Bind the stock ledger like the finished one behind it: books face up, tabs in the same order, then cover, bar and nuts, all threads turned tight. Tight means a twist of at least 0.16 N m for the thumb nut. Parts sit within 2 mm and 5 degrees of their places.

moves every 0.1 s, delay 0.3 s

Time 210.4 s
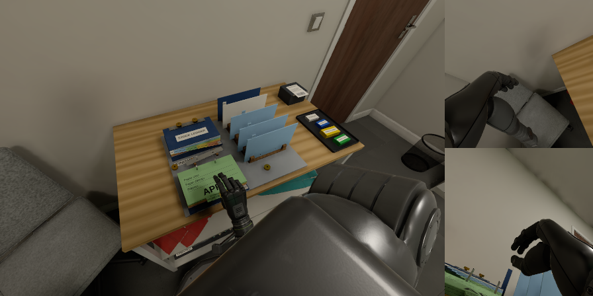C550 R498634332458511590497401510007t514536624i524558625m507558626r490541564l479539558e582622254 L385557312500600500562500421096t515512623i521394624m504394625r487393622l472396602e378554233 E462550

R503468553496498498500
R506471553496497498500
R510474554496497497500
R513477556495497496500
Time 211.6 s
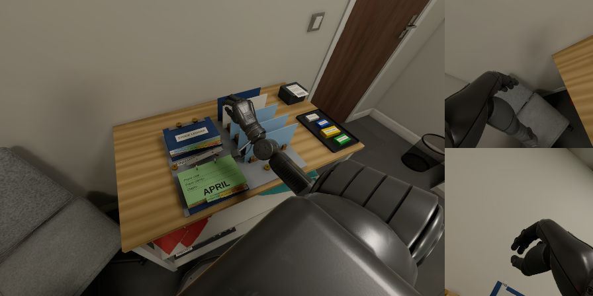C550 R508605396450536579480407530007t514536624i524558625m507558626r490540566l478539560e583621291 L385557312500600500562500421096t515512623i521394624m504394625r487393622l472396602e378554233 E462550

R531507533483500488500
R528508525483501488500
R524509516483502488500
R521508509483503488500
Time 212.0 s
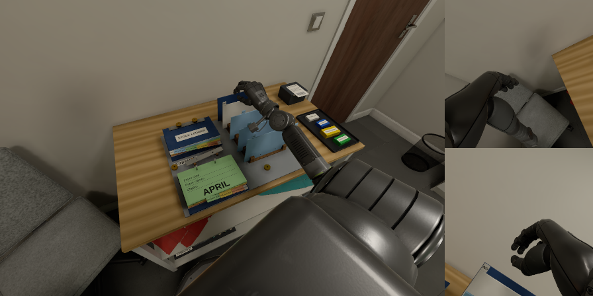C551 R520606412453554570468416544007t514536624i524558625m507558626r490540566l478539560e584617301 L385557312500600500562500421096t515512623i521394624m504394625r487393622l472396602e378554233 E462550

R518507502483505489500
R516507498483506490500
R512506494483507490500
R509506492483507491500
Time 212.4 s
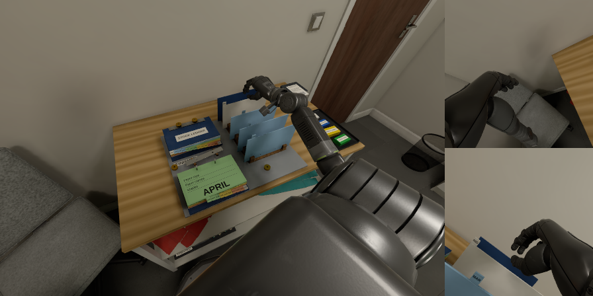C551 R530611419465576555457435562007t514536624i524558625m507558626r490540566l478539560e586611309 L385557312500600500562500421096t515512623i521394624m504394625r487393622l472396602e378554233 E462550

R507505490484507492500
R505505489486507493500
R503502489489506495500
R502502491491505496500
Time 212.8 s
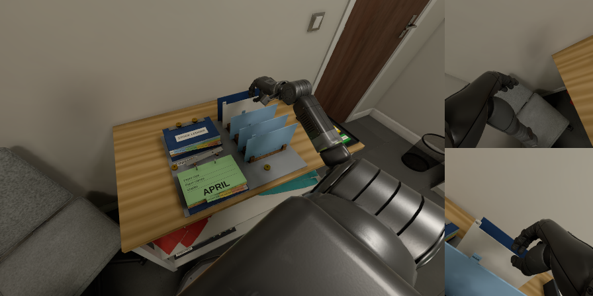C551 R536614417480590538456457579007t514536624i524558625m507558626r490540566l478539560e588607314 L385557312500600500562500421096t515512623i521394624m504394625r487393622l472396602e378554233 E462550

R501500494
hold
R499499498500500500500
hold
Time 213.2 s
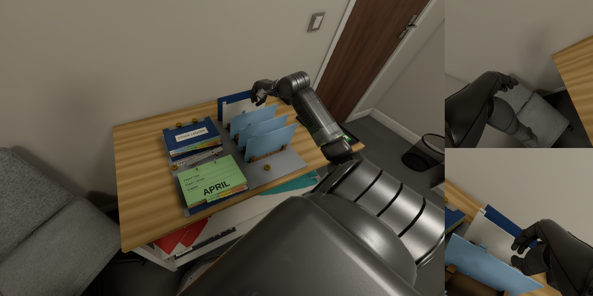C551 R538617413490597523461475589007t514536624i524558625m507558626r490540566l478539560e588603317 L385557312500600500562500421096t515512623i521394624m504394625r487393622l472396602e378554233 E462550

hold
R500498499
hold
R500497498
R499497497
hold
R500498498
hold
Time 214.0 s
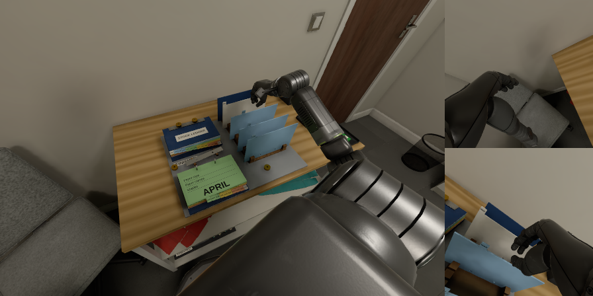C551 R538617413490597522461476589007t514536624i524558625m507558626r490540566l478539560e588603317 L385557312500600500562500421096t515512623i521394624m504394625r487393622l472396602e378554233 E462550

hold
R500508497
R501516496
R501520495
R501516496
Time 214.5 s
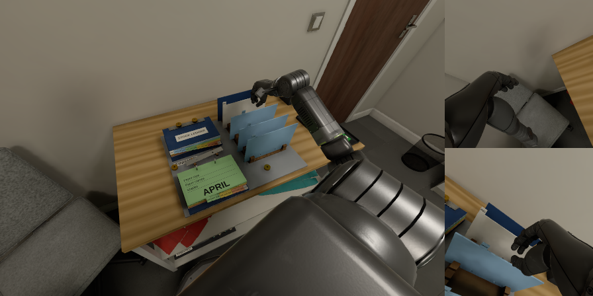C551 R538617412490597522461476589007t514536624i524558625m507558626r490540566l478539560e588604316 L385557312500600500562500421096t515512623i521394624m504394625r487393622l472396602e378554233 E462550

R500512497
R500510498
R500508499
R500508499
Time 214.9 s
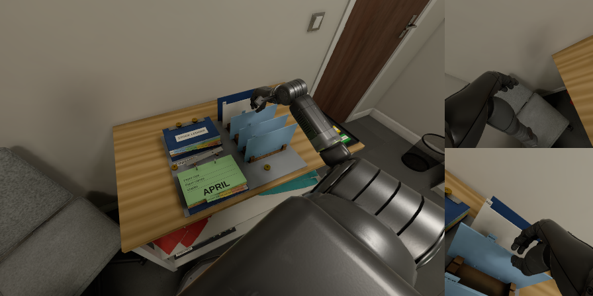C551 R539624411490597522461476589007t514536624i524558625m507558626r490540566l478539560e588606314 L385557312500600500562500421096t515512623i521394624m504394625r487393622l472396602e378554233 E462550

hold
hold
hold
Rt501501501i500497500m500496500
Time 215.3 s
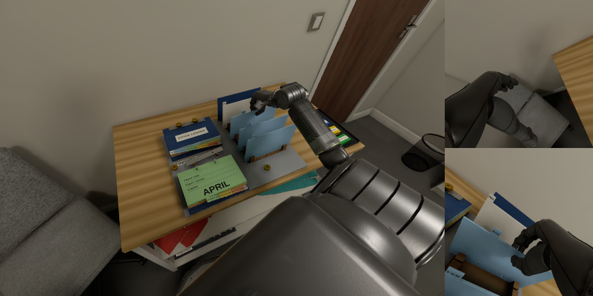C551 R539628411490597522461476589007t514536624i524558625m507558626r490540566l478539560e588608312 L385557312500600500562500421096t515512623i521394624m504394625r487393622l472396602e378554233 E462550

Rt501503501i500495500m500494500
Rt500504500i500496500m500499499
Rt500506500i500500499
Rt500503499i499497499m499496498
R499499500t501508497i498493498m499492498r500500498l501501498
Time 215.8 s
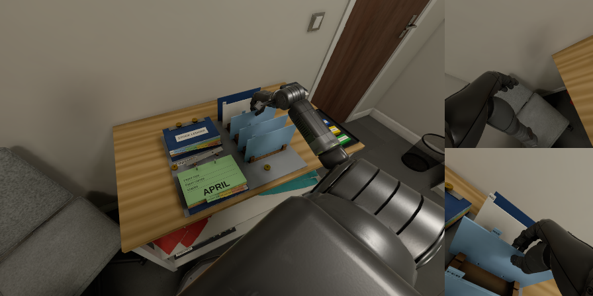C551 R539628411490597522461476589003t515538625i524556626m507556627r490540566l478539560e588608312 L385557312500600500562500421096t515512623i521394624m504394625r487393622l472396602e378554233 E462550

R498496502t502514494i498489497m499489496r500500497
R498488501t502518492i498489496m499488495r500500497l501500497
R499477500t502519492m499490495r500500497l501500497
R500467499r500500497
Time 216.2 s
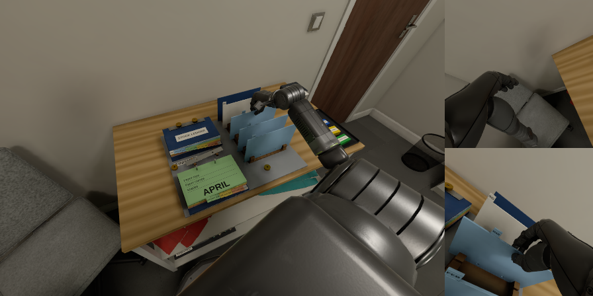C551 R538628412490597522461476589000t515541624i524554626m506555626r490541565l479539559e587608313 L385557312500600500562500421096t515512623i521394624m504394625r487393622l472396602e378554233 E462550

R500461499t502519492r500500497l500500498
R500453498r500500497l500500498
R500446498
R500439499r500501497l500501498
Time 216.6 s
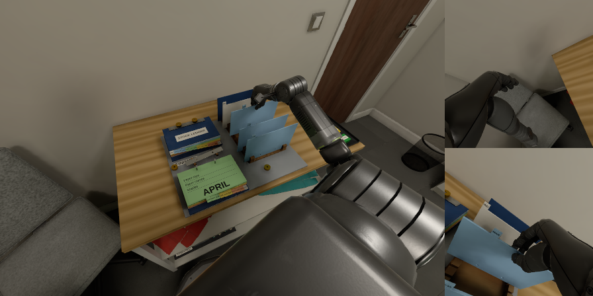C551 R538619412490597522461476589000t515541624i524553625m505553625r490540561l479540555e588605315 L385557312500600500562500421096t515512623i521394624m504394625r487393622l472396602e378554233 E462550

R500438499
R499443500502499501500
R499453501505498502500r500501499l500501499
R497470503511496504500
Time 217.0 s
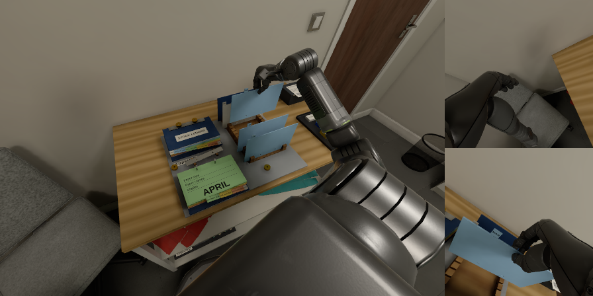C551 R538595412491597522461476589000t515541624i524553625m505553625r490541557l478540552e590594324 L385557312500600500562500421096t515512623i521394624m504394625r487393622l472396602e378554233 E462550

R497483506516495506500
R495493506519494508500m500490495r499501499l500501499
R495494505519495508500
R494495503519496509500
